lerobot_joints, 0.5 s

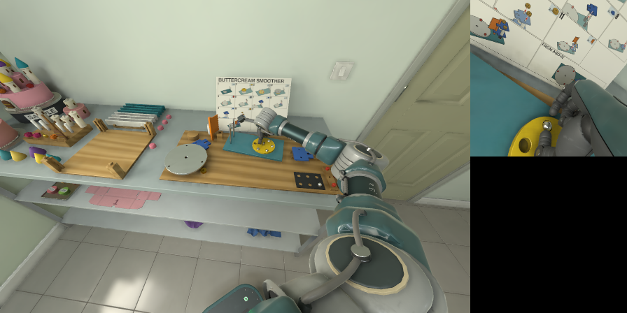R joints 53 62 -55 83 -142 71 -113, 609 -461 29, 2 -2 -100, 71 -70 3, 13, tips 18 27 106, 17 67 108, 7 44 70, -10 40 62, -21 39 57. Torso joints 712. Base. Head -29 46. Camera 124 -44 554, 61 -33 -72, -48 -88 0
{"j1.pos": 52.8, "j2.pos": 62.1, "j3.pos": -55.3, "j4.pos": 82.8, "j5.pos": -141.8, "j6.pos": 71.0, "j7.pos": -112.9, "grip.pos": 14, "thumb_x.pos": 17.7, "thumb_y.pos": 27.2, "thumb_z.pos": 106.4, "index_x.pos": 17.3, "index_y.pos": 67.0, "index_z.pos": 107.5, "middle_x.pos": 6.7, "middle_y.pos": 44.0, "middle_z.pos": 70.4, "ring_x.pos": -9.8, "ring_y.pos": 40.4, "ring_z.pos": 61.6, "little_x.pos": -21.1, "little_y.pos": 39.2, "little_z.pos": 56.6, "t1.pos": 711.5, "forward.pos": 0.0, "left.pos": 0.0, "turn_left.pos": 0.0, "pan.pos": -28.7, "tilt.pos": 45.9}

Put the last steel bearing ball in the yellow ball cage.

{"j1.pos": 53.0, "j2.pos": 67.7, "j3.pos": -53.9, "j4.pos": 90.3, "j5.pos": -139.0, "j6.pos": 75.4, "j7.pos": -111.0, "grip.pos": 14, "thumb_x.pos": 17.7, "thumb_y.pos": 26.8, "thumb_z.pos": 106.4, "index_x.pos": 17.2, "index_y.pos": 67.2, "index_z.pos": 107.5, "middle_x.pos": 5.7, "middle_y.pos": 43.7, "middle_z.pos": 73.7, "ring_x.pos": -9.8, "ring_y.pos": 40.3, "ring_z.pos": 64.7, "little_x.pos": -21.2, "little_y.pos": 39.2, "little_z.pos": 59.3, "t1.pos": 711.5, "forward.pos": 0.0, "left.pos": 0.0, "turn_left.pos": 0.0, "pan.pos": -28.6, "tilt.pos": 45.9}
